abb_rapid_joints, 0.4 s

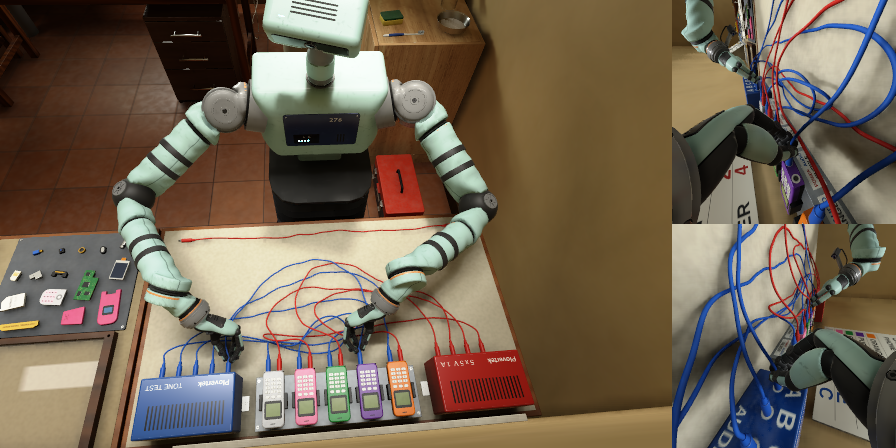R joints 49 60 -33 92 101 -53 -65, 617 -233 51, 68 1 -73, 0 100 1, 0, tips 14 32 104, 20 41 105, 8 46 107. L joints 64 44 -50 94 73 -51 -32, 615 59 50, 68 0 -73, 0 100 0, 0, tips 14 -34 104, 19 -42 105, 6 -48 106. Torso joints 201. Base. Camera 786 -40 892, -51 7 -86, 8 100 4
T_ROB_R: MoveAbsJ [49.2,59.5,-32.8,92.4,101.4,-52.9,-65.2], vmax, fine, tool0;
T_ROB_R: g_MoveTo 0.0;
T_ROB_R: Set_thumb [14.1,32.4,104.4];
T_ROB_R: Set_index [20.1,41.1,105.2];
T_ROB_R: Set_middle [8.1,45.6,106.6];
T_ROB_L: MoveAbsJ [64.4,43.7,-49.9,94.3,73.0,-51.3,-32.4], vmax, fine, tool0;
T_ROB_L: g_MoveTo 0.0;
T_ROB_L: Set_thumb [13.8,-34.0,104.4];
T_ROB_L: Set_index [19.4,-42.2,105.4];
T_ROB_L: Set_middle [5.5,-47.8,105.8];
Set_torso [200.8];
Set_base [0.0,0.0,0.0];

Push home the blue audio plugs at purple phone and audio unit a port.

T_ROB_R: MoveAbsJ [48.4,60.5,-32.6,94.3,100.5,-52.3,-63.8], vmax, fine, tool0;
T_ROB_R: Set_thumb [12.9,29.9,103.4];
T_ROB_R: Set_index [20.0,48.7,105.2];
T_ROB_R: Set_middle [5.5,49.0,104.6];
T_ROB_L: MoveAbsJ [64.0,44.2,-49.6,96.3,71.3,-52.2,-29.9], vmax, fine, tool0;
T_ROB_L: g_MoveTo 1.5;
T_ROB_L: Set_thumb [13.2,-30.5,103.4];
T_ROB_L: Set_index [20.4,-50.8,105.9];
T_ROB_L: Set_middle [5.3,-50.9,104.4];
Set_base [0.3,0.0,0.0];
